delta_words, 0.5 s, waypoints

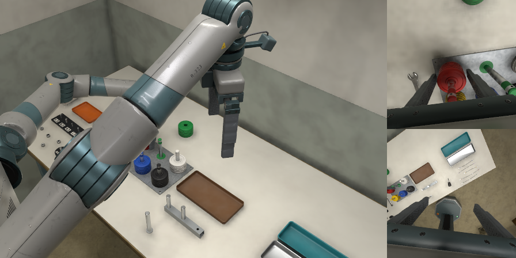R 57 540 620, 0 100 0, 16 0 -99, 128. L -217 1154 1244, -12 99 -12, 73 0 -68, 84. Camera 1183, 0 66 76, 100 0 0

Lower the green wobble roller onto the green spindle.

R right 0 L right 2 up 20 tipaway 0
